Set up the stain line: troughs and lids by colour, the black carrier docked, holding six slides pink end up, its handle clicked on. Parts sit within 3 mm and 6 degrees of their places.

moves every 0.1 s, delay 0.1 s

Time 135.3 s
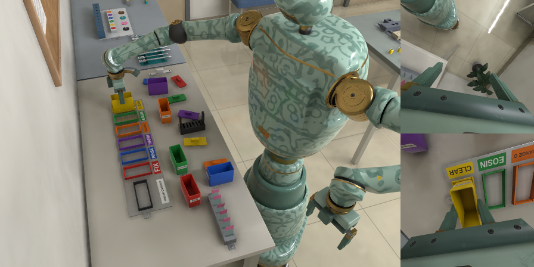C546 R412748545500600500530500405044e479675567 L590720370500600500554500416110e659642372

hold
hold
R500500500500500500512
hold
hold
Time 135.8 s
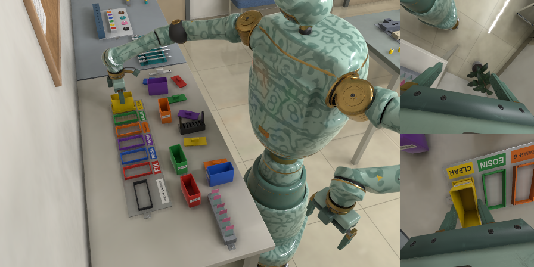C546 R412748546500600500530500405045e479675567 L590720370500600500554500416110e659642372

hold
R500496501
R500490501
R501480501
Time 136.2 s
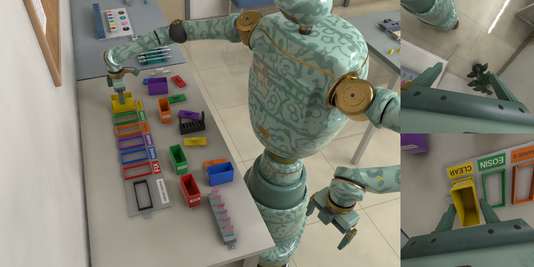C546 R412747546501600501530500404056e479675567 L590720370500600500554500416110e659642372

R503470501
R512469510500501500509
R527478522500502500500
R539489534500503500500
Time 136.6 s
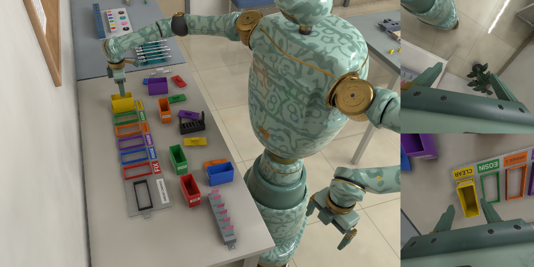C546 R415736548500600501529501404065e481670573 L590720370500600500554500416110e659642372

R544496538499503499500
R546501538499504499500
R546503537500504499500
R543505536500504499500
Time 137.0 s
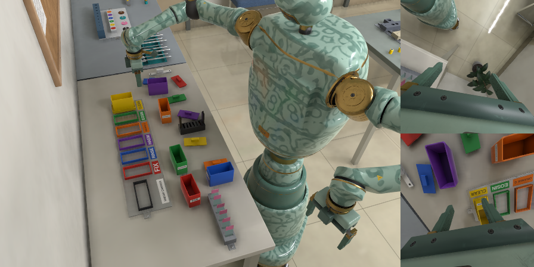C546 R433735564500600500524500403065e494662592 L590720370500600500554500416110e659642372

R538507533
R530509526500502499500
R519510516
R509508508500501500500
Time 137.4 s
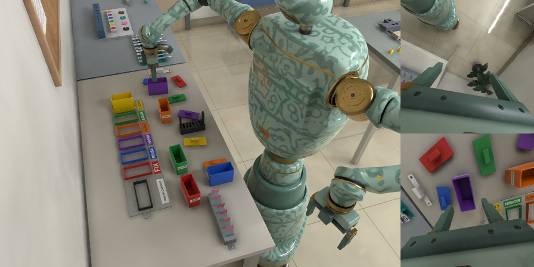C546 R448738576500600501520500402065e506651602 L591719370500600500554500416110e659642372

hold
R501500501
hold
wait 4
R501504499
